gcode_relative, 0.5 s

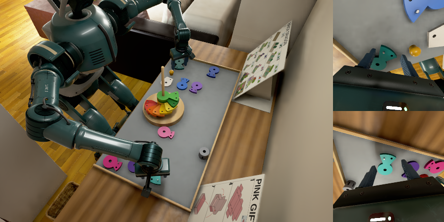R 536 -348 810, -7 13 -99, -87 -48 0, 70. L 355 307 773, -9 8 -99, -64 -77 0, 70. Base. Camera 714 -606 1564, -27 57 -78, 90 43 -1

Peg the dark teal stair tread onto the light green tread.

T2 G91 G1 X-0.5 Y-0.1 Z-9.2 A0.1 B-0.2 C0.0 S29.5
